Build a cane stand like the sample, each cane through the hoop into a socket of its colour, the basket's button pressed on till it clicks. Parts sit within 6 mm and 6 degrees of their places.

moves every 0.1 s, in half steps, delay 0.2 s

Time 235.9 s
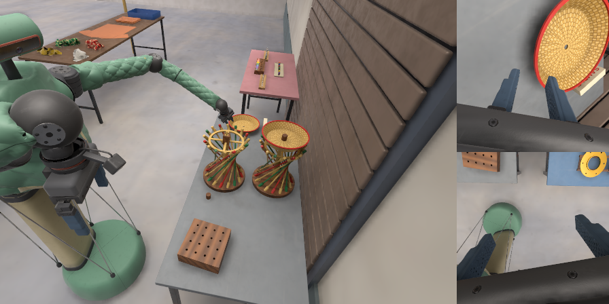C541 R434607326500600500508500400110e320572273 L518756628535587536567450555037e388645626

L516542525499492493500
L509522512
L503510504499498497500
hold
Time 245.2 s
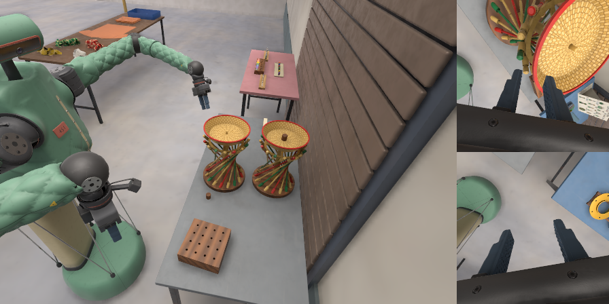C541 R430647337499600500564500423056e326599263 L476675543528586457563450441030e360622642

R506528535501484498500e536478508 L464478492498490508500
R507526533500484500500e531432519 L465480493498492508500
R510528537500484500500e532402529 L465478493497490505500
R512532545500480500500e542380541 L469478495497490505500
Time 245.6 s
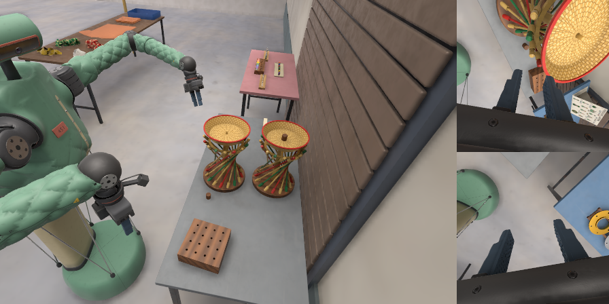C541 R432655346500600500574500433056e336606262 L467669540527587459571453448030e354620644

R513538555500476500500e560384549 L469480495499492506500
R518542560501474498500e575416547 L475484496500494504500
R521546562501472498500 L484490496499496502500
R522548564501470498500
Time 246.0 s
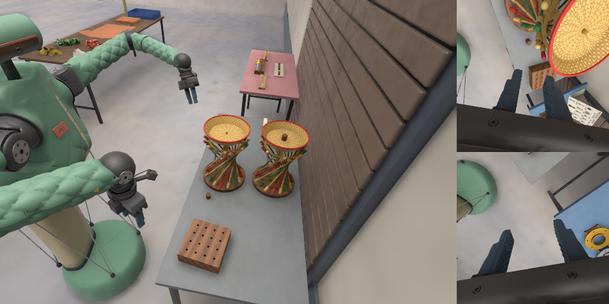C541 R436663356499600499584500446056e344585269 L460665539526588460577456453030e351619644

R524550570502468501500
R524552572502468501500
R526554578501466498500
R528556583501462498500
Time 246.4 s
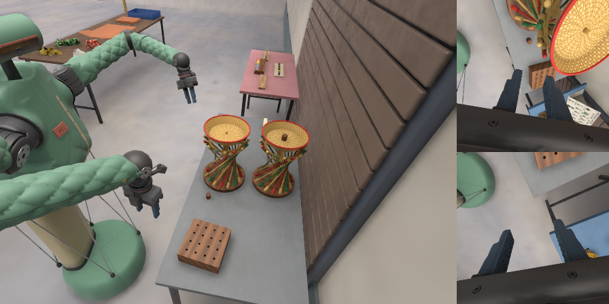C541 R442674370499600499594501466056e363573279 L459664539526588460577456454030e350619645

R531558585501460498500
R532562588501460498500
R532562588501460498500
R533562586503462499500
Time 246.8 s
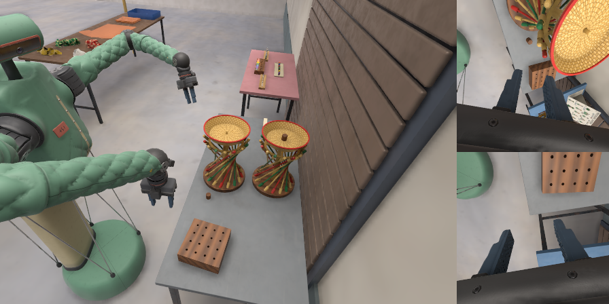C541 R448687388500600499600500493056e387567294 L459664539526588460577456454030e350619645

R534562584503462499500
R533560582501462498500
R533562582501460498500
R533562582501460498500
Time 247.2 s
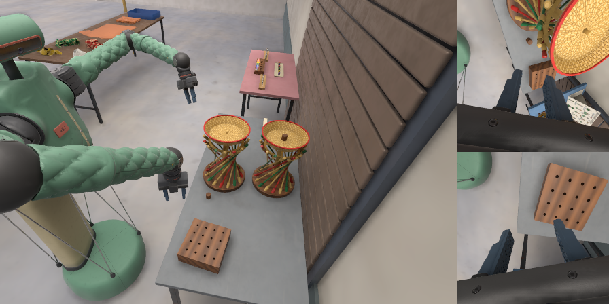C541 R456702407499600500597501523056e410569313 L459664539526588459577456454030e350619645

R533564582501460498500e587568583
R532564579501462498500e578600554
R527550555501472498500e556600526
R514524524501486498500e529562509
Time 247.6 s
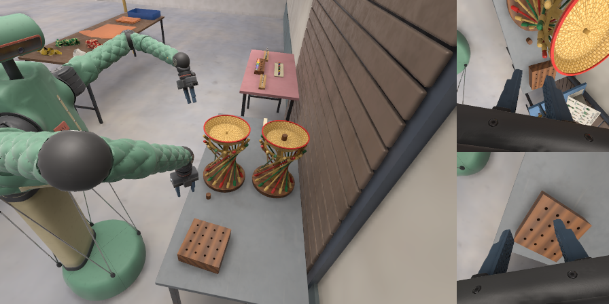C541 R463716426499600499587501550056e429578331 L459664539526588459577456454030e350618645

hold
hold
hold
hold
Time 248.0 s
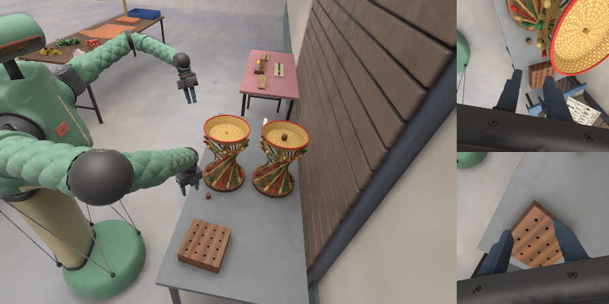C541 R466721431500600500581500558056e435590333 L459664539526588459577456454030e350618645

hold
R500498496 L502498496
L501498494
hold
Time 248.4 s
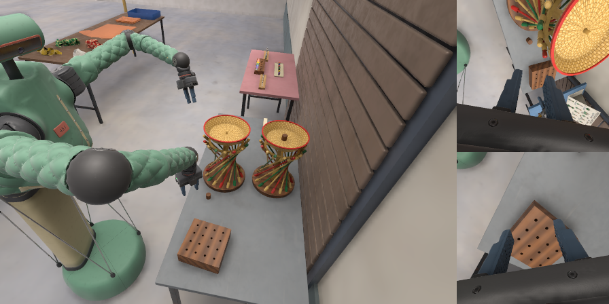C541 R466721431500600500582500558056e436590334 L459664539526588459577456455030e349618645

hold
hold
hold
B499498500
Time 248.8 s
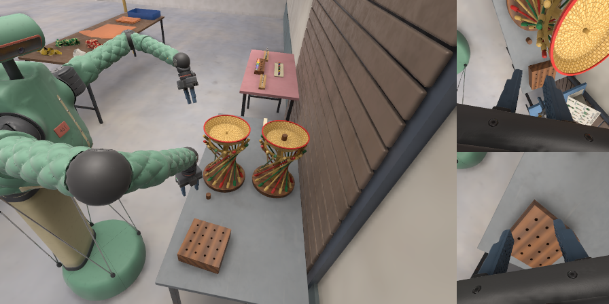C541 R466721431500600500582500558056e435590333 L459664539526588459577456454030e350618645

B498492502
B497484504
B495476506
B493468507
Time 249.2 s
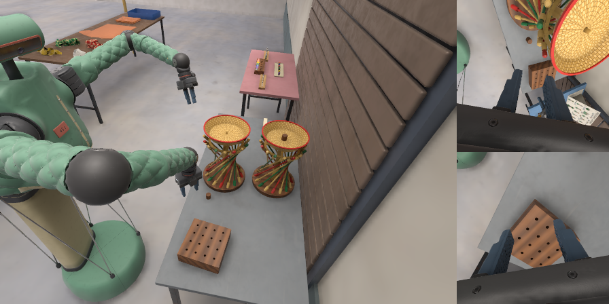C541 R466721430500600499581500558056e435590332 L459665538526587459578456455030e349618643

B492461509
B491455511
B489449513
B488445513
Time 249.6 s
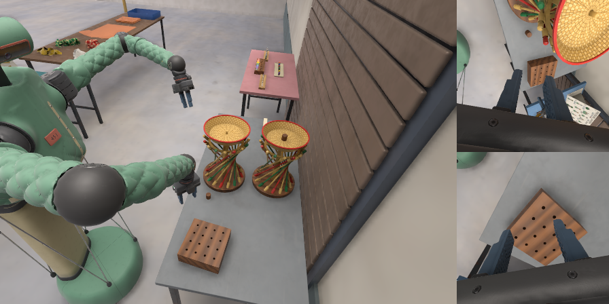C541 R465720418500600500580500560056e436590321 L455664526527588460578456456030e344618631

B487440514
B487436515
B487433516
B486432516
